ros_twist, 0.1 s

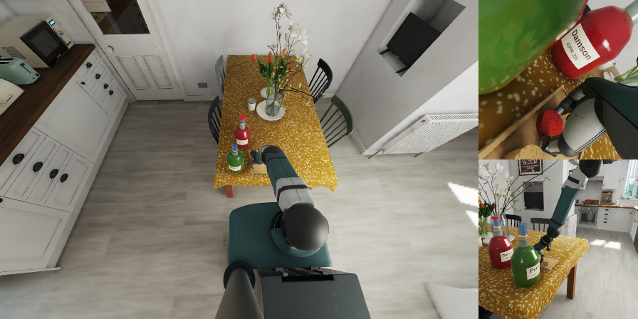R 652 32 27, 4 -15 -99, 97 24 0, 27, tips 15 17 124, 15 74 125, 7 43 72. Camera 7 171 1149, 50 -1 -87, -3 -100 0

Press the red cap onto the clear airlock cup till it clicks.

twist: {linear: {x: 0.000, y: 0.000, z: 0.044}, angular: {x: 0.00, y: 0.00, z: 0.00}}
gripper: {position: 0.012}
thumb: {thumb_x: 0.000, thumb_y: 0.000, thumb_z: 0.000}
index: {index_x: 0.000, index_y: -0.010, index_z: -0.007}
middle: {middle_x: 0.000, middle_y: 0.001, middle_z: -0.014}
